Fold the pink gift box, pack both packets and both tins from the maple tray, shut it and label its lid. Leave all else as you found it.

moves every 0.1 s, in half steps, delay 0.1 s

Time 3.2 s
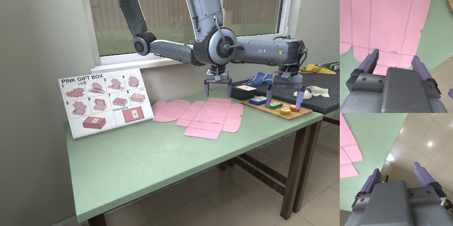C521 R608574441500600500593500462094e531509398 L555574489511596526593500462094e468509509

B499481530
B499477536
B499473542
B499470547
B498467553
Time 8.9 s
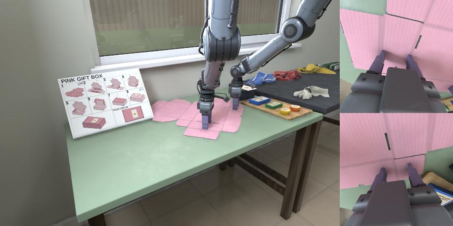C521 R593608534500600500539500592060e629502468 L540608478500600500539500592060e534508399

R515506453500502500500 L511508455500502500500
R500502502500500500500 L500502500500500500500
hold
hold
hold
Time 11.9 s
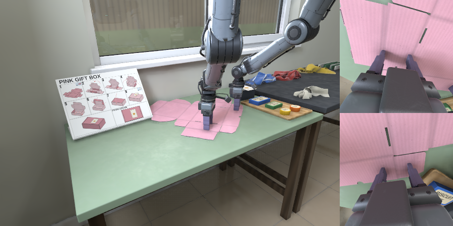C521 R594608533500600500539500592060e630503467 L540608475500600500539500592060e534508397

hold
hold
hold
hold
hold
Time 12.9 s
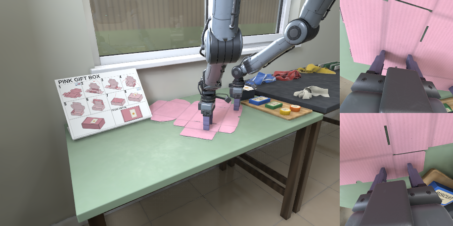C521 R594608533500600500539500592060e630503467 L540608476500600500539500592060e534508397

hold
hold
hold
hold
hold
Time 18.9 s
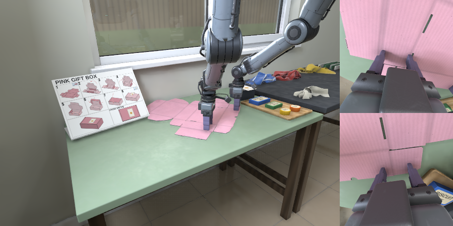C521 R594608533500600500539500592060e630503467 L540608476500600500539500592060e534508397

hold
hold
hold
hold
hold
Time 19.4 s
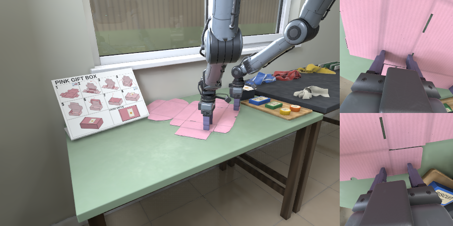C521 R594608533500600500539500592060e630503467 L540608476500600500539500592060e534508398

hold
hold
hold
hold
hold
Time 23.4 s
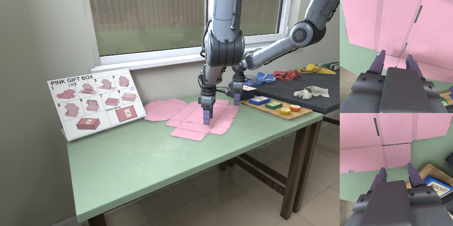C521 R594601532500600500539500592060e633506462 L540600475500600500539500592060e534509393

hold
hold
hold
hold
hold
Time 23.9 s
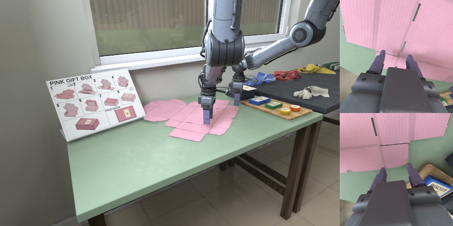C521 R594601532500600500539500592060e633506462 L540601475500600500539500592060e534509393

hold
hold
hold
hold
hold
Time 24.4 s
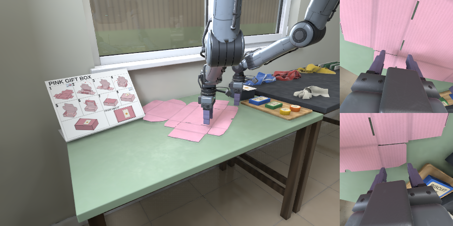C521 R594601532500600500539500592060e633506462 L540601475500600500539500592060e534509393

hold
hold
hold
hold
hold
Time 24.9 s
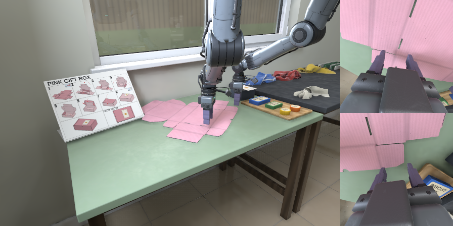C521 R594601532500600500539500592060e633506462 L540601475500600500539500592060e534509393

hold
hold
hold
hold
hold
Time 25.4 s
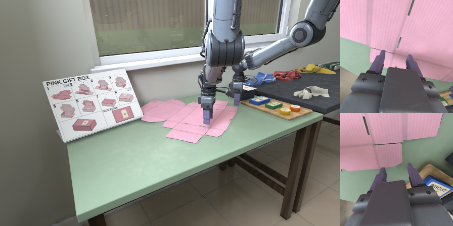C521 R594601532500600500539500592060e633506462 L540601475500600500539500592060e534509393

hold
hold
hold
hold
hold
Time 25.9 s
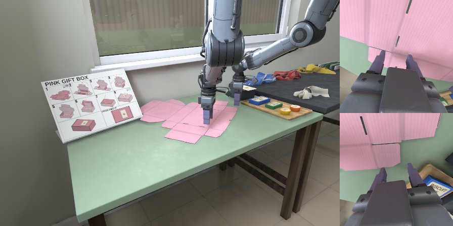C521 R594601532500600500539500592060e633506462 L540601475500600500539500592060e534509393

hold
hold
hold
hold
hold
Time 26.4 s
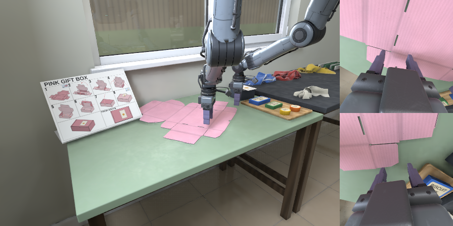C521 R594601532500600500539500592060e633506462 L540601475500600500539500592060e534509393

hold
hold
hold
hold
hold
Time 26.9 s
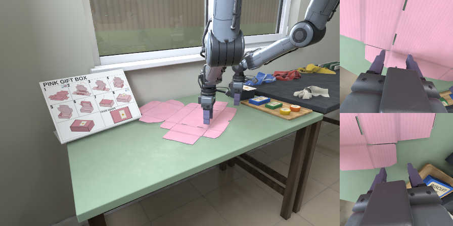C521 R594601532500600500539500592060e633506462 L540601475500600500539500592060e534509393

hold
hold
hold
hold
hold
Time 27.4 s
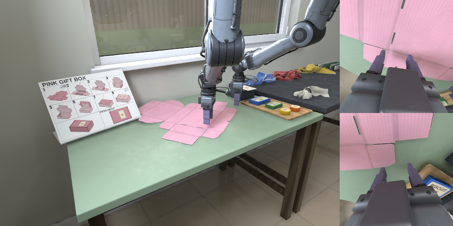C521 R594601532500600500539500592060e633506462 L540601475500600500539500592060e534509393

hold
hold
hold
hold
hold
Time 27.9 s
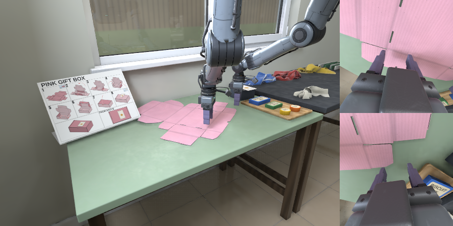C521 R594601532500600500539500592060e633506462 L540601475500600500539500592060e534509393

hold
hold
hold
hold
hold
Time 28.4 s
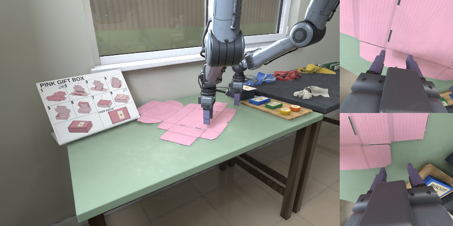C521 R594601532500600500539500592060e633506462 L540601475500600500539500592060e534509393

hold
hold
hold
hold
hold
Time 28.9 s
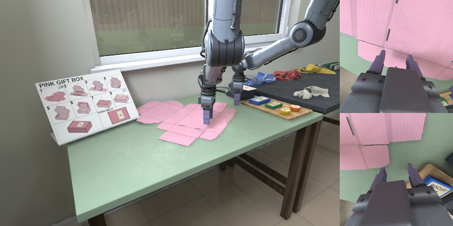C521 R594601532500600500539500592060e633506462 L540601475500600500539500592060e534509393

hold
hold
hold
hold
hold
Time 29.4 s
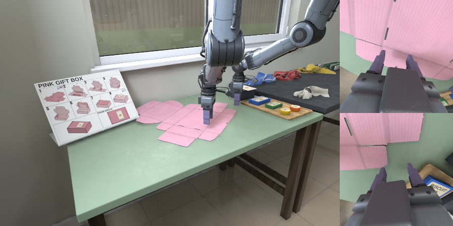C521 R594601532500600500539500592060e633506462 L540601475500600500539500592060e534509393

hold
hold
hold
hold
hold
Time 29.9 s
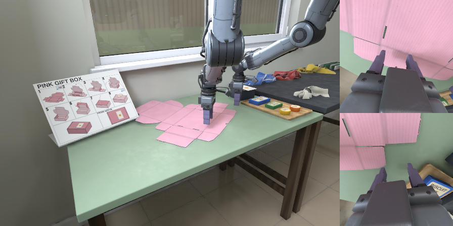C521 R594601532500600500539500592060e633506462 L540601475500600500539500592060e534509393

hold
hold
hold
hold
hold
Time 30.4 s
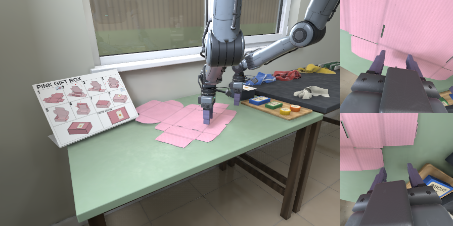C521 R594601532500600500539500592060e633506462 L540601475500600500539500592060e534509393

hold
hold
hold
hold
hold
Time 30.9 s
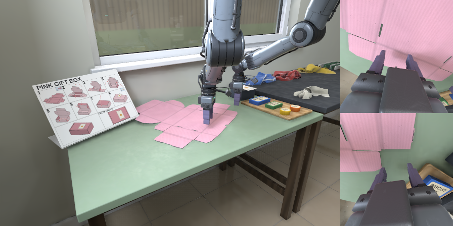C521 R594601532500600500539500592060e633506462 L540601475500600500539500592060e534509393

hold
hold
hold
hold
L485512515
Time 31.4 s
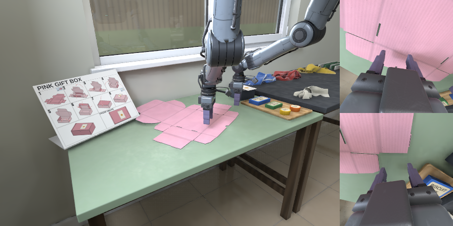C521 R594601532500600500539500592060e633506462 L540601475500600500539500592060e534509393

L470524528
L464526534
L468526530
L479522517
L489516507
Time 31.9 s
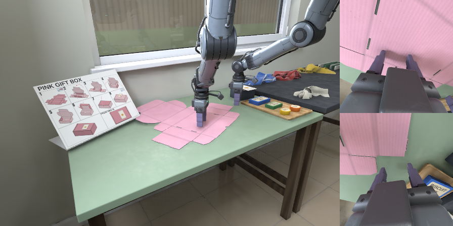C521 R594601533500600500539500592060e633506462 L533607482500600500539501592060e532506403

L494516502
L494514500
L496514496
L498514494
L505514490
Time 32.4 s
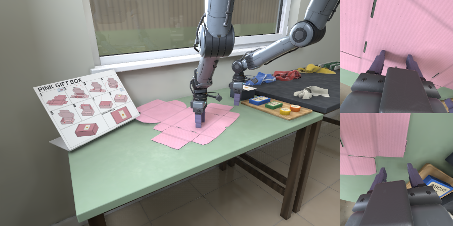C521 R594601532500600500539500592060e633505462 L532608483500600500539500592060e531505407

L509514487
L517514481
L524514476
L528514474
L528514474
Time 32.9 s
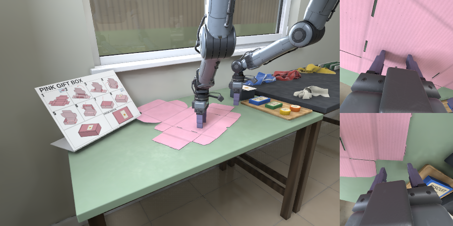C521 R593601533500600500539500592060e633506462 L534608481499600500539500592060e532506405

L528514474
L532514472
L532514472
L532514472
L534514470
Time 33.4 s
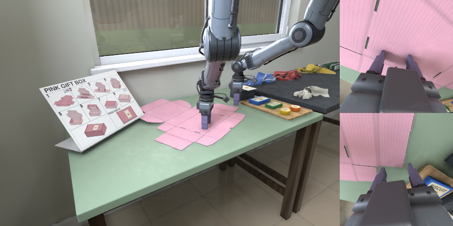C521 R593600533500600500539500592060e633506462 L540608477499600500539500592060e535507399

L534514470
L532514472
L532514470
L534514470
L532514470
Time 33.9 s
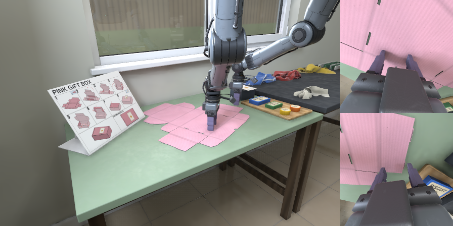C521 R594601533500600500539500592060e633506462 L546608473499600500539500592060e537509395

L530514474
L528514474
L524514478
L519514479
L517514481
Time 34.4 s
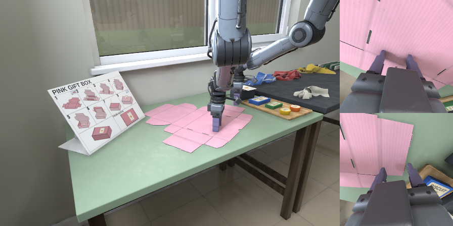C521 R593601533500600500539500592060e633506462 L551608470499600500539500592060e539509392

hold
hold
hold
R484504473500512500470
R465508448500526500500
R456510433498530500500
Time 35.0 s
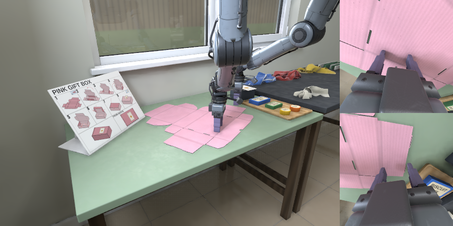C521 R592601531500600501543500590060e632506460 L551608469499600500539500592060e539509391

R462508441500528498500
R465512448500524498500
R471518454498518500500
R480522469500510500500
R490526477
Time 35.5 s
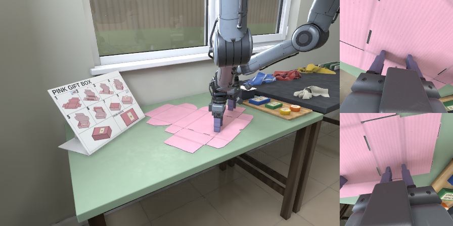C521 R580604515500600500564500577030e628509450 L551608469499600500539500592060e539509391

R499522486
R502512494 L507512488
R504510498
R504510496 L507510486
R504506494 L505510486
